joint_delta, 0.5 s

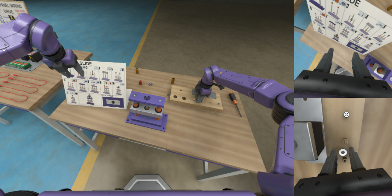R joints 103 41 53 68 88 81 89, 609 -344 56, 0 0 -100, -100 5 0, 33. L joints 148 57 46 101 77 94 16, 546 331 314, 34 6 -94, 18 -98 0, 51. Torso joints 685. Base. Head 0 50. Camera 127 0 637, 64 0 -77, 0 -100 0

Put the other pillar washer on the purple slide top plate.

R494498501497501495501497 B500500500
